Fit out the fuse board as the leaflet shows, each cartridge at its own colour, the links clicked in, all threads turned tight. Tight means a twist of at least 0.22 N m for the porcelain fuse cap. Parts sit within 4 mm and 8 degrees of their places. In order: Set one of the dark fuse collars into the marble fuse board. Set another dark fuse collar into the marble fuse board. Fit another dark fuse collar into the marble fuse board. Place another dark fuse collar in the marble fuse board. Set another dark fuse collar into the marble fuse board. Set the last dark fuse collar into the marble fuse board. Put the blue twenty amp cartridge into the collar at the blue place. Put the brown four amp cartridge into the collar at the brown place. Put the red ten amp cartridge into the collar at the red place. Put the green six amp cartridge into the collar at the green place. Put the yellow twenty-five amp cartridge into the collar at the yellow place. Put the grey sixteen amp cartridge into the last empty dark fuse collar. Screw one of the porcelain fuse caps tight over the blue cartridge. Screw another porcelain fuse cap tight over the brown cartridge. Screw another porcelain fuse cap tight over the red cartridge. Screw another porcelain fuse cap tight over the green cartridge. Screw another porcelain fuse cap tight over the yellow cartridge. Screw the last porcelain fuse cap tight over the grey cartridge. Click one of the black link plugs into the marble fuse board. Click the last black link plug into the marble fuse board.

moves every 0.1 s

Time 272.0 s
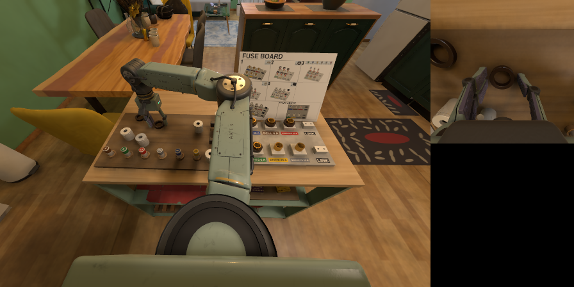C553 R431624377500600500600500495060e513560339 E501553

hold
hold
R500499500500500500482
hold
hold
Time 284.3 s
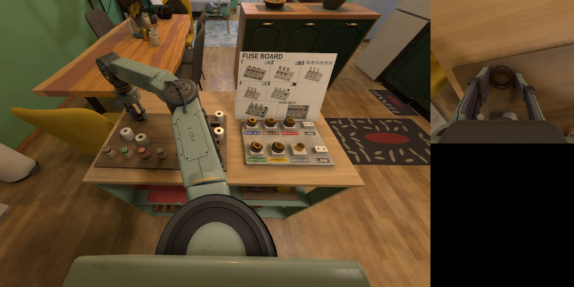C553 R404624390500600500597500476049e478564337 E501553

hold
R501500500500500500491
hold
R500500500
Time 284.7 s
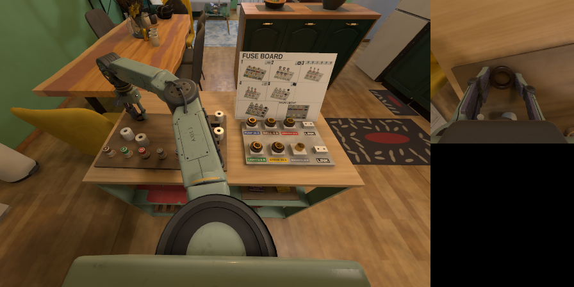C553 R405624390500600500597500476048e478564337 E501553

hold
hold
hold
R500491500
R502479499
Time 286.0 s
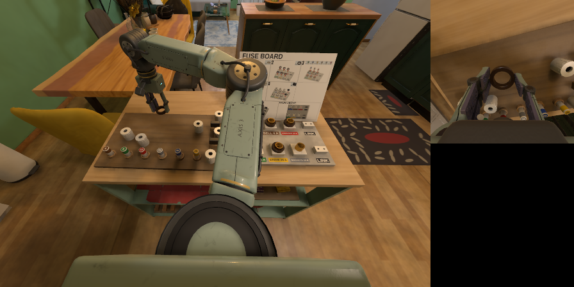C553 R443604379500600501596500472048e519550335 E501553

R567500480499503500500
R567500481499503500500e561494473
R569501480498504499500
R568501480498504499500
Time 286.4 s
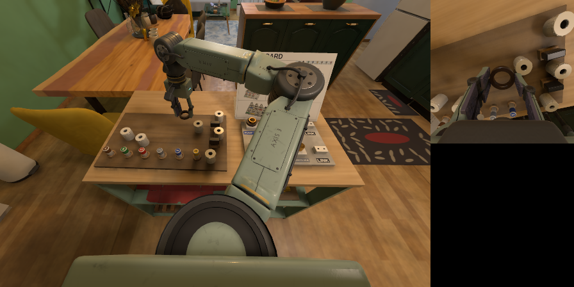C553 R471603371500600501594500467048e544547324 E501553

R567501480499503500500
R569501481499503500500
R567500481499503500500
R567500481499503499500
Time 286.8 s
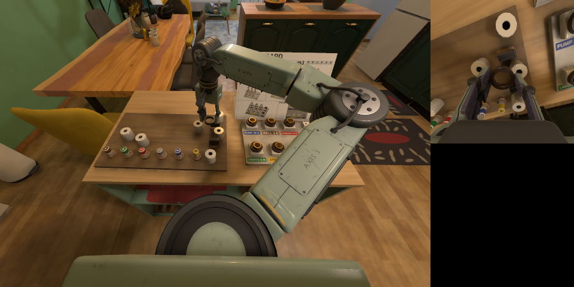C553 R498603362500600500593500463048e565549307 E501553

R569500481500503499500
R568500481500504500500
R568501481499504500500
R568501480499503500500
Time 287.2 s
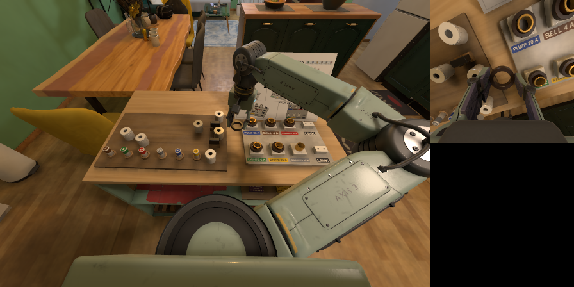C553 R526604354500600500591500459048e580552286 E501553

R566500481500503499500
R567500481500503499500
R568500481499503499500
R566500481499503500500
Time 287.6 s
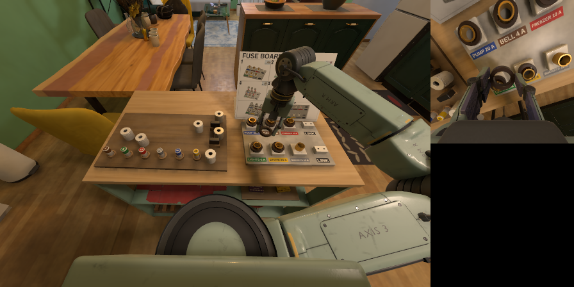C553 R554604346500600500589500455048e587555265 E501553

R564501481
R564501482500502499500
R555503485
R544506487
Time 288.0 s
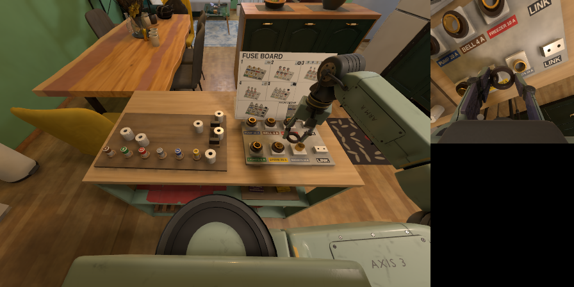C553 R578604339500600500588500453048e589559251 E501553

R532509491
R522510494
R512510497
R506509499
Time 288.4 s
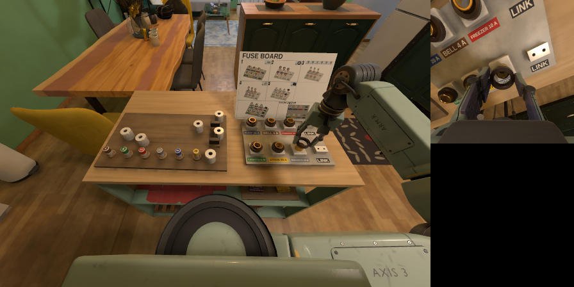C553 R587608336500600500588500453048e589561247 E501553

R502506500
hold
R500501500
hold
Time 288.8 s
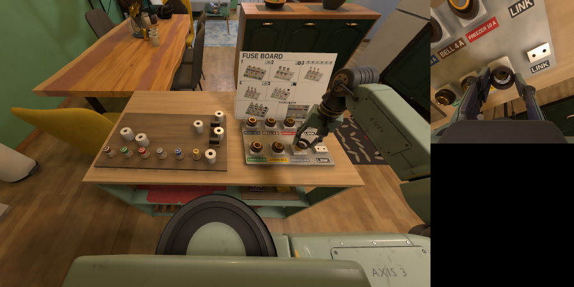C553 R587610336500600500588500453048e589562247 E501553

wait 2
R500501501
R500503502
R500505502
R500505501
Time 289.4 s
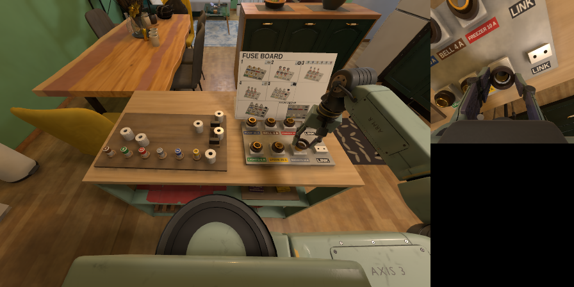C553 R587611337500600500588500453048e590562248 E501553

R500504500
R500504500
R500505500
R500507500
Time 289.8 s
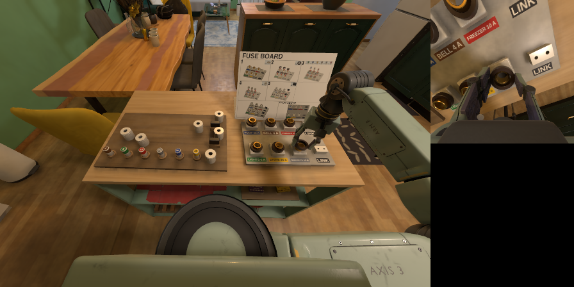C553 R587612337500600500588500453048e590563248 E501553

R500508500
R500509499
R500508500
R500507500
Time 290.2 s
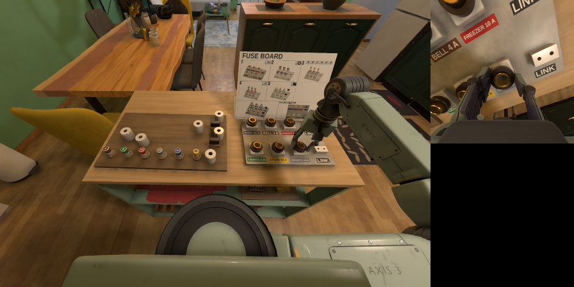C553 R587616337500600500588500453048e590565247 E501553

hold
hold
hold
R500500500500500500512
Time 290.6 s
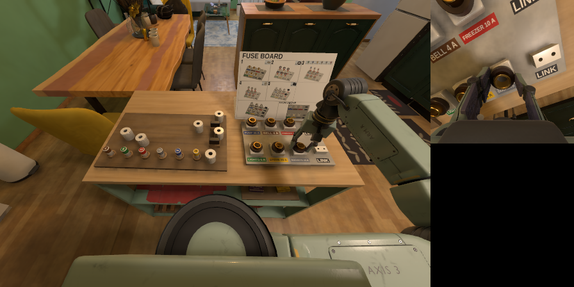C553 R587617337500600500588500453048e590566247 E501553

hold
hold
hold
hold
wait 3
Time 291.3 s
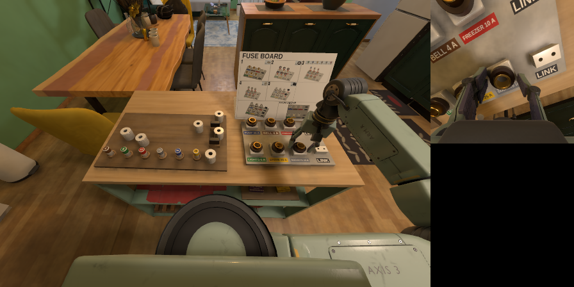C553 R587617337500600500588500453060e590566247 E501553

R500492500
R498483500
R487471499
R473466498500499500500
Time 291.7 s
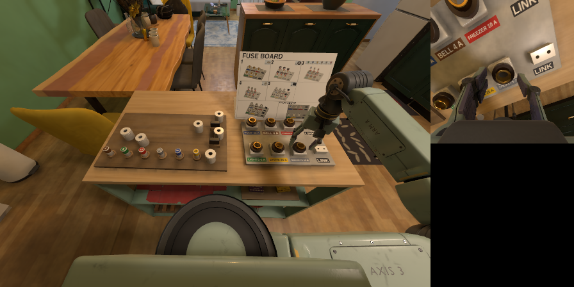C553 R585611337500600500588500453060e589562247 E501553

R456472498500497500500
R444485497500496500500
R437495497500494501500e498490511
R433498497500492501500
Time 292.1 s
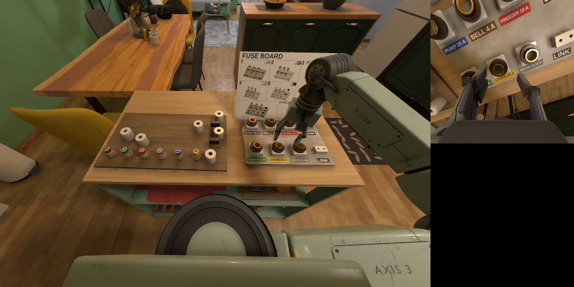C553 R563603336501600500591500458060e589556250 E501553

R435500497499492501500
R435500497499491501500
R434500497500491501500
R433500496500491501500
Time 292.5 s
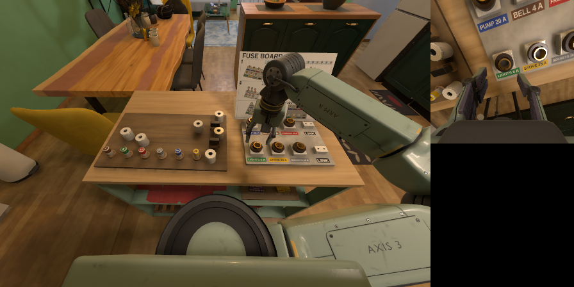C553 R537602335501600500595499469060e587553261 E501553

R434501496500491501500
R433501497500491501500
R435500497500491501500e481486548
R434500497500491501500
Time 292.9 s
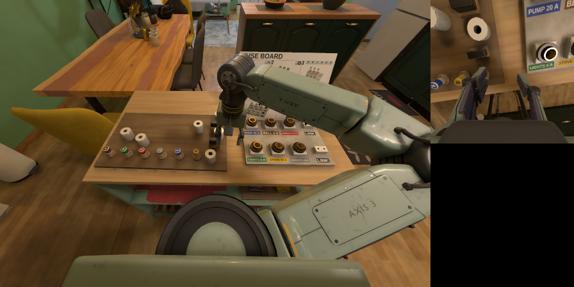C553 R509603333501600500598499482060e581548280 E501553

R434500497500491501500
R436500497500492501500
R438501497500494501500
R441502497500495501500e460497549
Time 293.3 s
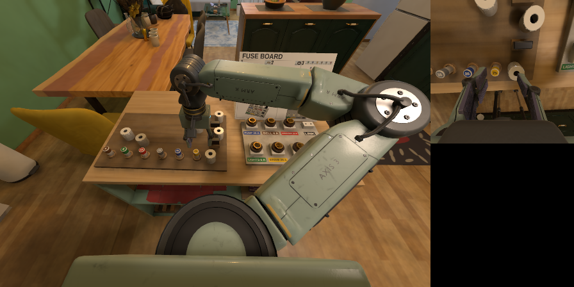C553 R486603332501600500600499492060e567543302 E501553

R451504498500497501500e465509543
R462507499e472510532
R472510500
R482510500
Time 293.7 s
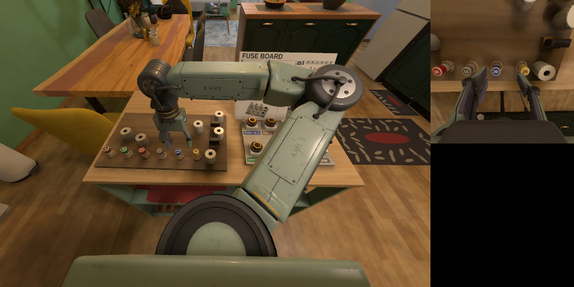C553 R466605331501600500600499496060e555545316 E501553

R490509499
R495507500
R498504500
R500502500
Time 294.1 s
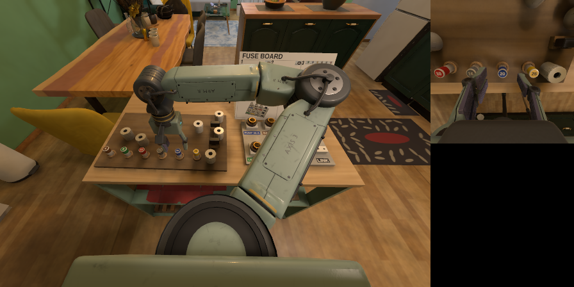C553 R463608331500600500600500496060e552545318 E501553

hold
hold
hold
R500508500500500500476
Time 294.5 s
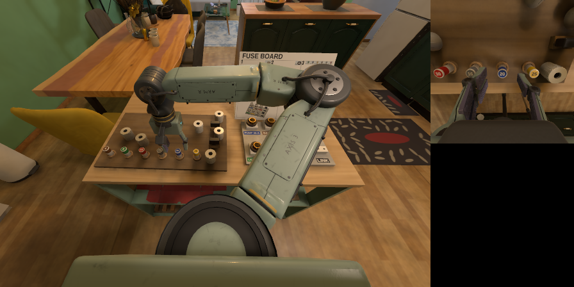C553 R463609331500600500600500496060e553546318 E501553

R501515500
R501520500
R501519500
R500514500
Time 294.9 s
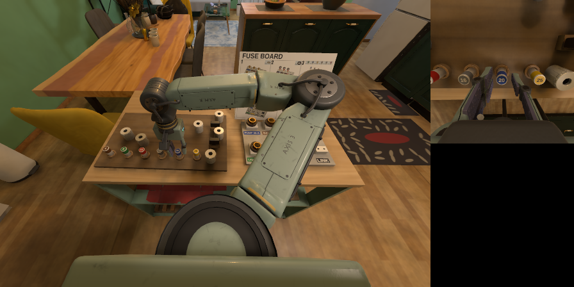C553 R463617331500600500600500495036e553549319 E501553

R500507500
R500502501
hold
R500500500
hold
R500500500500500500480
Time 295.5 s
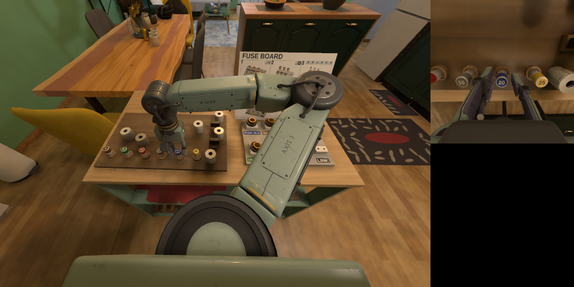C553 R463618331500600500600500495036e553550319 E501553

hold
hold
hold
hold
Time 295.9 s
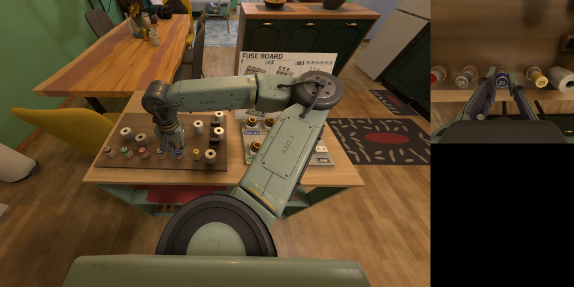C553 R463618331500600500600500495021e553550319 E501553

hold
hold
R500500500500500500494
hold
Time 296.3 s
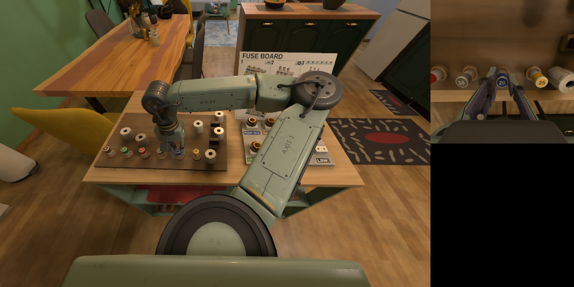C553 R463618331500600500600500495020e553550319 E501553

hold
hold
hold
R500492500
R501482500
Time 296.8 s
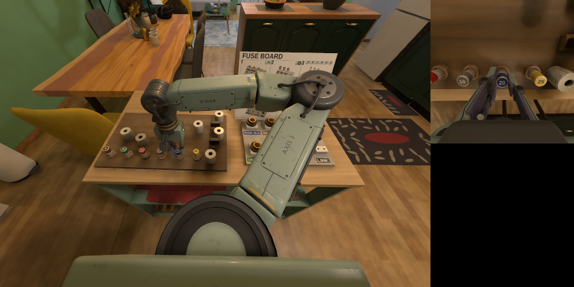C553 R463616331500600500600500496020e553549319 E501553

R505467503
R512458507
R528460515
R544470523
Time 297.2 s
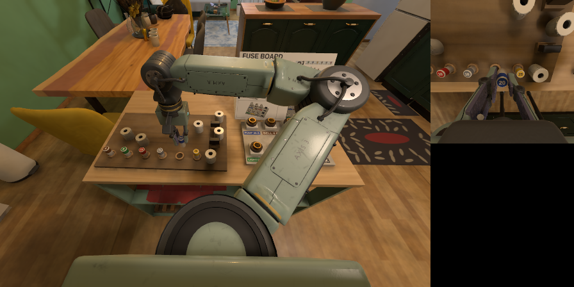C553 R472600335500600500600500496020e557544314 E501553

R553485528
R556494530500499499500
R557499530500499499500
R559500531
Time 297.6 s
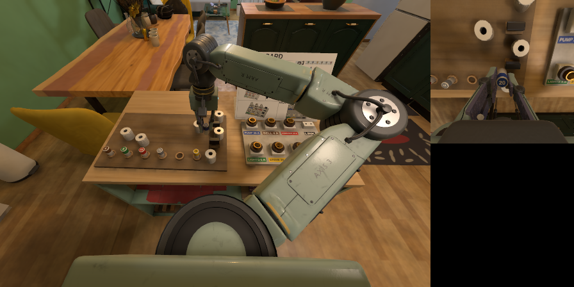C553 R495597347499600500600501496020e570549302 E501553

R558500531
R558500532
R558501531
R557502530
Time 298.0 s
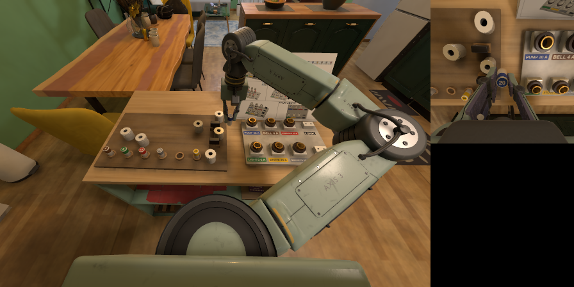C553 R515597358499600499600501496020e576554294 E501553

R555502530501499499500
R550503527
R542505523
R534507518
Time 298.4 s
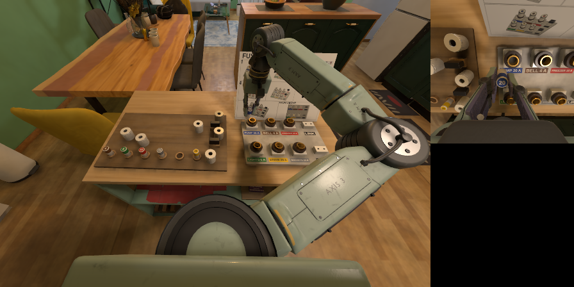C553 R536598369499600500600501497020e578557292 E501553

R523510513
R515511509
R508510505
R503507503
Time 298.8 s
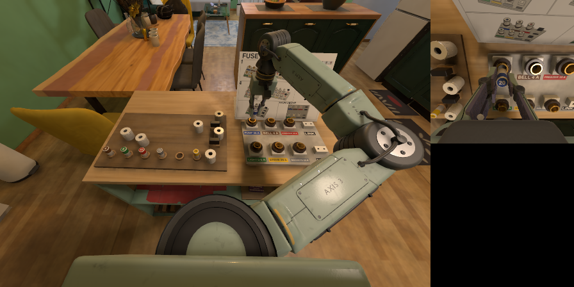C553 R543602373500600500600500497020e579559292 E501553

R501504501
R500502500
hold
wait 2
R499502501
